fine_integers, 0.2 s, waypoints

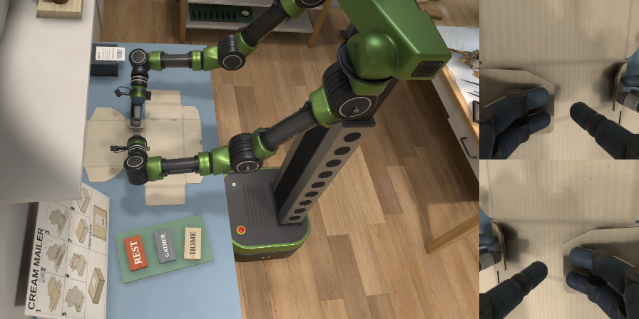R 645 -82 48, 13 53 -84, 5 -85 -53, 17, tips 0 -19 146, 12 18 147, -12 13 146. L 649 28 49, 9 -54 -84, -10 -84 53, 17, tips 0 18 145, 12 -17 147, -12 -15 146. Base. Camera 587 846 1313, -21 -50 -84, -98 14 17
64477,-8229,4844,-25724,-142,-1895,1733,0,-1910,14568,1152,1776,14655,-1151,1291,14573,64854,2793,4853,25723,-948,1581,1742,0,1845,14516,1152,-1749,14655,-1152,-1464,14650,0,0,0

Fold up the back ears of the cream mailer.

63663,-10931,6716,-28177,416,-504,2079,0,-1900,14614,1151,1778,14696,-1152,2152,14745,64165,5486,6773,28172,-492,253,2160,0,1870,14523,1151,-1784,14621,-1152,-2264,14750,-1,-45,-1
